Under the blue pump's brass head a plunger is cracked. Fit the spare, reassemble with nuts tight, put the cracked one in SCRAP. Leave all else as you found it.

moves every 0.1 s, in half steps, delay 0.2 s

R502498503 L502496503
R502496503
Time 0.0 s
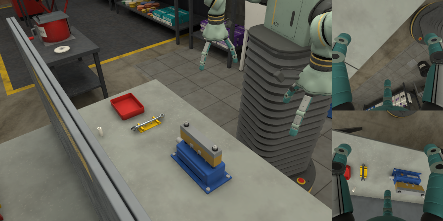C537 R539621492500600500528500404142t500418647i571541647m429541647e532566562 L586616390500600500471500596142t500582647i571459647m429459647e655546402

Re502504496 Le494504501
Re504506495 L502494503e493508504
Re507510496 Le495514507
Re509512495 Le494516510
Re511514496 Le494520513
Re511516496 Le493522516
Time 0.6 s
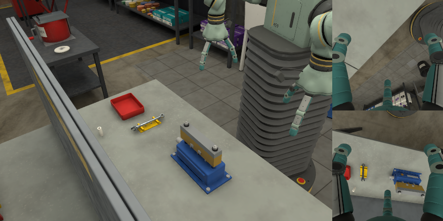C537 R539621492500600500528500404142t500418647i571541647m429541647e532566562 L586616390500600500471500596142t500582647i571459647m429459647e655547402

Re513518495 Le493524516
Re513518495 Le491526517
Re515518494 Le491524517
Re513516495 L502498503e490524515
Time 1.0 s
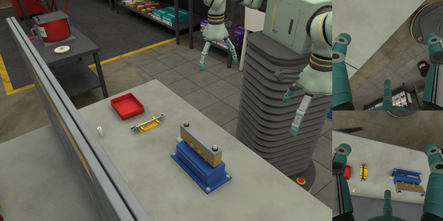C537 R539621492500600500528500404142t500418647i571541647m429541647e534569562 L586616390500600500471500596142t500582647i571459647m429459647e655551404

Re513516495 Le490520515
R502498503e510514494 Le490518510
Re509512495
hold
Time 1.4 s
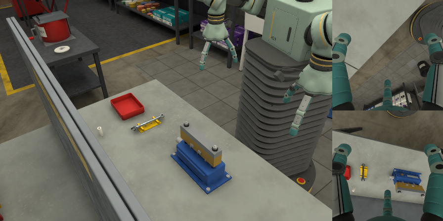C537 R539621492500600500528500404142t500418647i571541647m429541647e536571562 L586616390500600500471500596142t500582647i571459647m429459647e655554407

hold
hold
hold
hold
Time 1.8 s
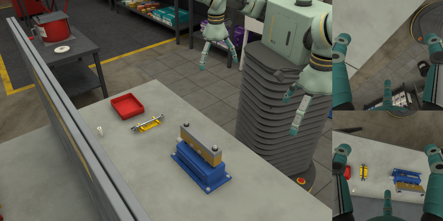C537 R539621492500600500528500404142t500418647i571541647m429541647e537572562 L586616390500600500471500596142t500582647i571459647m429459647e655556408

B503501503
B511503508
B521505516
B531508524
B539511530
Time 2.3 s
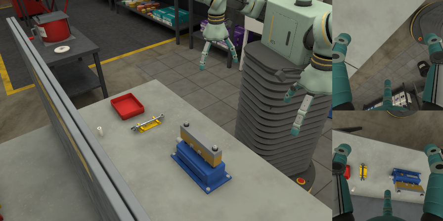C537 R539621491500600500529500404142t500418647i571541647m429541647e535572560 L587615389500600500470500595142t500582647i571459647m429459647e654556407

B545513535
B549514538
B551515541
B551515541
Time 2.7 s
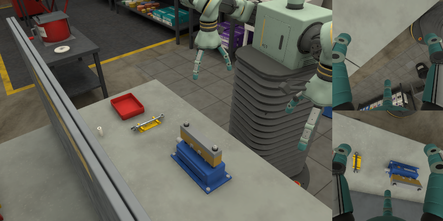C537 R529622473501600500537500407142t500418647i571541647m429541647e521573542 L585616376500600500463500593142t500582647i571459647m429459647e651556400

L505496504 B549514539
B546513535
B540511531
B532509525
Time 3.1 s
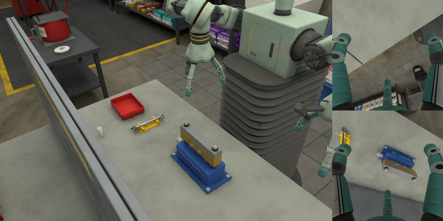C537 R519621448500600500548500412142t500418647i571541647m429541647e503572516 L586616358500600500452500588142t500582647i571459647m429459647e650556390

B523506518
B513504511
hold
hold
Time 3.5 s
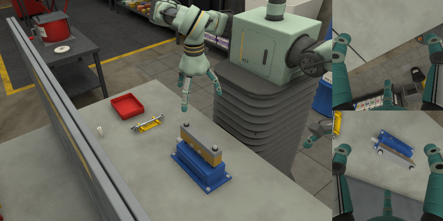C537 R514622431501600500554500416142t500418647i571541647m429541647e492572498 L588617345500600501445500584142t500582647i571459647m429459647e650556383

hold
hold
hold
hold
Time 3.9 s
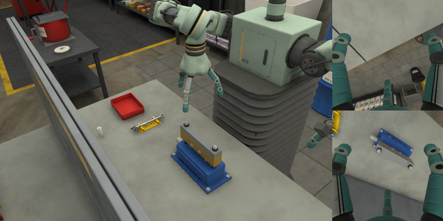C537 R515621430500600500555500416142t500418647i571541647m429541647e492572496 L589616346500600500445500583142t500582647i571459647m429459647e650556382

hold
hold
hold
hold
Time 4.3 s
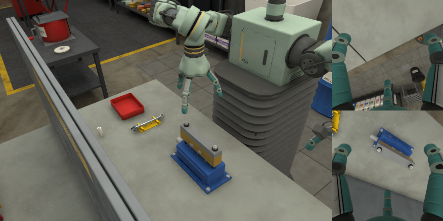C537 R514622429500600500555500416142t500418647i571541647m429541647e492572496 L588616345500600500445500583142t500582647i571459647m429459647e649556382

hold
hold
hold
L505496504501500502500
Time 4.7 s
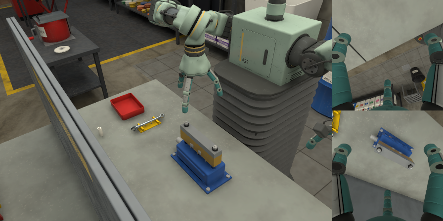C537 R514621430500600500555500416142t500418647i571541647m429541647e492572496 L589616345500600500445500583142t500582647i571459647m429459647e649556382

L510496506502498508500
L516498507505496513500e526514501
L521500509508494518500e540522502
L523500512512492525500e550530503
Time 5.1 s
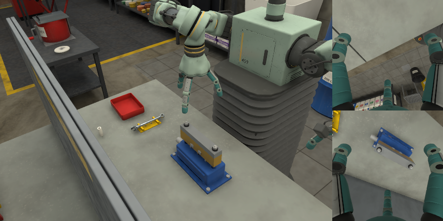C537 R514621430500600500555500416142t500418647i571541647m429541647e492572496 L589616345499600501445499583142t500582647i571459647m429459647e650557382

L522504515513492532500e559542503
L518508520516492537500e565554502
L511510524518494540500e566566499
L501510530522496543500e561572498
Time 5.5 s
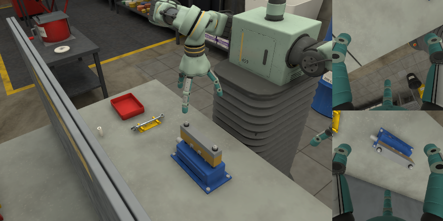C537 R514621430500600500555500416142t500418647i571541647m429541647e492572496 L592617346487599506442487581142t500582647i571459647m429459647e658561383

L490510531523500544500e554578494
L479508535524502546500e543580491
L470504536523504544500e534584487
L464500537521506541500
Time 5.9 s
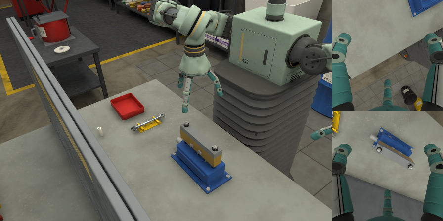C537 R514621430500600500555500416142t500418647i571541647m429541647e492572496 L592618350465592516446466577142t500582647i571459647m429459647e669571383

L459496537519508537500
L460494534516508532500e503566482
L465492532513508527500e500556484
L471492526510506522500e497546486
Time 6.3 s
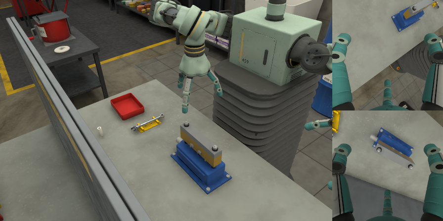C537 R514621430500600500555500416142t500418647i571541647m429541647e492572496 L586619356446579528458446573142t500582647i571459647m429459647e674583382

L481492520506504515500e497532490
L489494513e496520493
hold
hold
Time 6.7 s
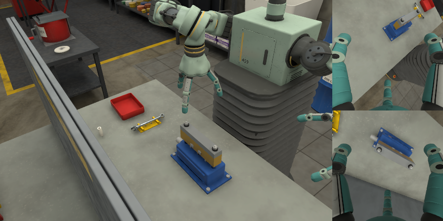C537 R514622430500600500555500416142t500418647i571541647m429541647e492572496 L581618359437570534468436570142t500582647i571459647m429459647e674590380

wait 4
L501496506
L502496508
hold
L503496505
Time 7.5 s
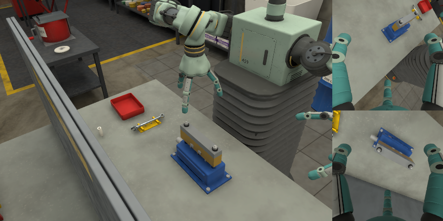C537 R514621430500600500555500416142t500418647i571541647m429541647e492572496 L580618360436568535469435570142t500582647i571459647m429459647e674591380

hold
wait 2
L500500504
L500504507502502499500
L498512513502504499500e491522489
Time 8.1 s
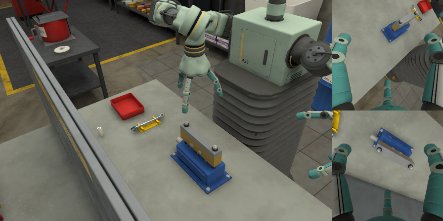C537 R514621430500600500555500416142t500418647i571541647m429541647e492572496 L581617360436568535469435570142t500582647i571459647m429459647e675591380

L494520517503508501500e490528487
L491526524503510498500e485542481
L485534530503512498500e481546479
L480538537503516498500e474550475
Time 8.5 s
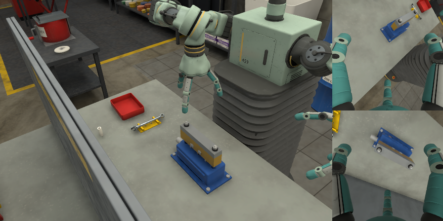C537 R514621430500600500555500416142t500418647i571541647m429541647e492572496 L580619361437568537470435570142t500582647i571459647m429459647e674593380

L472542544502520496500e468552472
L467544551501524495500e459552468
L459542558499526494500e448554465
Re502502496 L453542564496530493500e438550464
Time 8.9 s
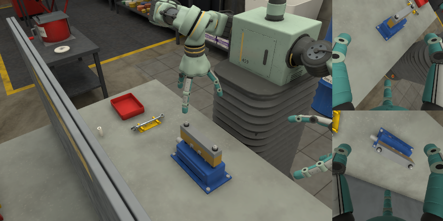C537 R514622430500600500555500416142t500418647i571541647m429541647e492573496 L577625366441568543475434571142t500582647i571459647m429459647e672599377

L449538568493534492500e426546459
L444532571491536492500e418536457
L441526575485540490500e409522458
L444522576481540488500e404508461
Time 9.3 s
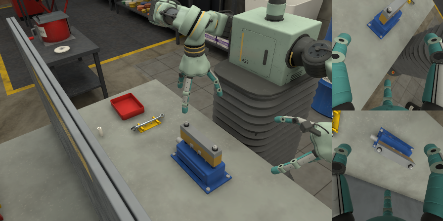C537 R514621430500600500555500416142t500418647i571541647m429541647e492572496 L571632375450571550484435574142t500582647i571459647m429459647e664607372

L448516574474540487500e400492463
Re502504496 L454510568470540485500e397478469
L459504561466538485500e398466475
L464498553462536485500e401454480
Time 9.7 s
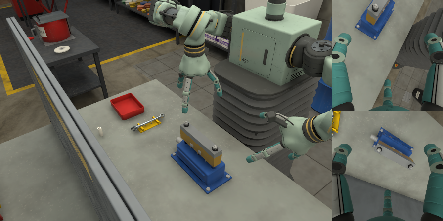C537 R514621430500600500555500416142t500418647i571541647m429541647e492572496 L562637386466578553497443582142t500582647i571459647m429459647e650609366

L470494545460534486500e405442487
L477490536458532487500e414434494
L482488529458528487500e424428500
L486484520458524487500e433428504
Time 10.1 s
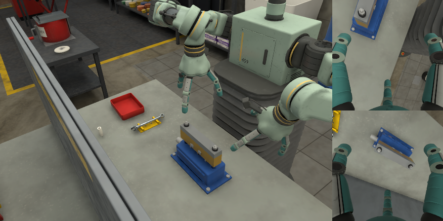C537 R514621430500600500555500416142t500418647i571541647m429541647e492572496 L557638395483589542510459591142t500582647i571459647m429459647e635603362

L492482514459520489500e440428509
L495482507462516490500e453432511
L498482501466512492500e460438514
L499482498470510492500e468444513
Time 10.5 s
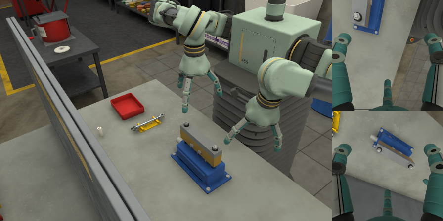C537 R514621430500600500555500416142t500418647i571541647m429541647e492573496 L554637397494597523522479595142t500582647i571459647m429459647e624592363

L501484497475508493500
L502486499481506495500
L501490502487504498500
hold
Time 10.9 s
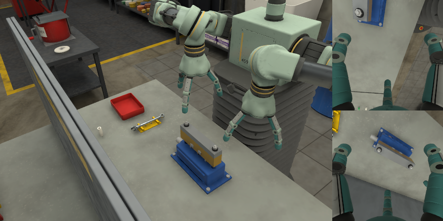C537 R514621430500600500555500416142t500418647i571541647m429541647e492573496 L554634397499600506527495596142t500582647i571459647m429459647e618583365

hold
hold
hold
hold
